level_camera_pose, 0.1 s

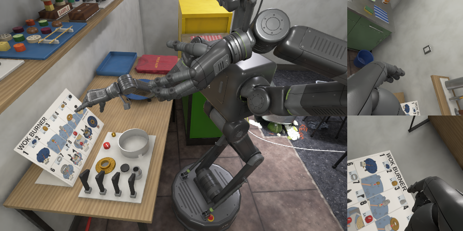R -399 630 725, -60 80 10, -71 -47 -52, 72, tips 15 -12 123, 15 106 124, 6 44 75, -10 41 66, -21 39 60. L -24 218 402, -92 16 37, 29 -37 88, 96, tips 15 12 123, 21 -106 124, 4 -106 125, -13 -107 122, -28 -104 102. Base. Camera 901, -1 68 74, 100 1 0
R400658431440580510429453448072t500500500i500500500m500500500r500500500l500500500 L494554350408516537529463588096t500500500i500500500m500500500r500500500l500500500 B500500500

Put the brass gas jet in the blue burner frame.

R405675440469595506410474465072m500499501l501500500 L494554351408516537529463588096
